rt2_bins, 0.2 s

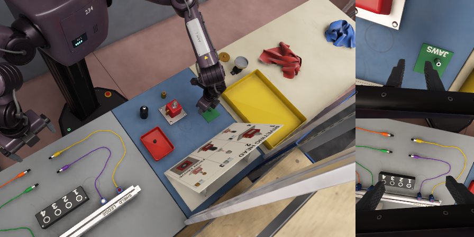R 328 -394 300, 0 0 -100, 0 100 0, 110. L 626 173 76, 0 0 -100, 5 100 0, 35. Base. Camera 745 -398 1061, -16 41 -90, 79 60 13

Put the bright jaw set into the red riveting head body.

0 128 128 128 128 128 128 0 139 159 120 128 128 128 175 128 128 128
